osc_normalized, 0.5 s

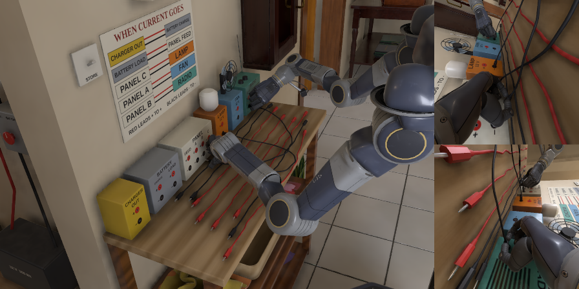R 655 -403 31, 73 0 -68, 0 100 0, 2, tips 20 34 106, 19 57 108, 6 45 63, -10 42 56, -22 42 51. L 641 -36 7, 60 -4 -80, -13 98 -15, 2, tips 18 -33 107, 19 -56 108, 7 -44 74, -10 -40 66, -21 -39 60. Base. Camera 61 919 757, 43 -74 -52, -88 -46 -7

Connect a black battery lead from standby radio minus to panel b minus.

[-0.004, -0.006, 0.000, 0.000, 0.000, 0.000, 1.00, 0.000, 0.000, 0.000, 0.000, 0.000, 0.000, 0.000, 0.000, 0.000, 0.000, 0.000, 0.000, 0.000, 0.000, 0.000, 0.000, 0.000, 0.000, 0.000, 0.000, 0.000, 1.00, 0.009, -0.116, -0.069, 0.023, 0.097, -0.074, 0.000, 0.000, -0.041, 0.001, 0.001, -0.034, 0.006, -0.007, -0.025, 0.000, 0.000, 0.000]
